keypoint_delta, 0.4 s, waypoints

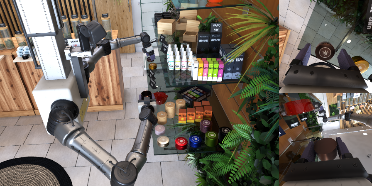R -9 756 1074, -2 0 100, -100 0 -2, 59. L 39 835 1771, 24 97 9, 36 0 -93, 80. Camera 869, -4 56 83, 100 6 0

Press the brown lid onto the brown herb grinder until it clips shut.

R500500500488499500512499500 L499514499501501500501501500
